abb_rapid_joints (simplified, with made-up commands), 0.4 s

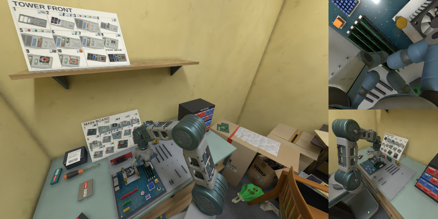R joints 66 -90 18 107 0 55 23, 465 0 89, 0 0 -100, 100 1 0, 2, tips 0 0 158, 20 0 124, 0 21 124, -21 0 125. Torso joints 587. Base. Camera 19 118 736, 76 -44 -48, -50 -87 0
MoveAbsJ [66.3,-90.4,18.3,106.9,-0.1,54.9,23.4], v10, fine, tool0;
g_MoveTo 2.2;
Set_thumb [0.0,-0.4,157.7];
Set_index [20.5,0.0,124.4];
Set_middle [0.0,20.7,124.2];
Set_ring [-21.0,0.0,124.6];
Set_torso [587.4];
Set_base [0.0,0.0,0.0];

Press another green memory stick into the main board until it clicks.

MoveAbsJ [66.4,-90.6,19.4,107.7,-0.1,53.0,23.5], v30, fine, tool0;
g_MoveTo 1.8;
Set_thumb [0.0,-0.1,157.5];
Set_index [20.6,0.0,124.4];
Set_middle [0.0,20.8,123.9];
Set_ring [-21.1,0.0,124.5];
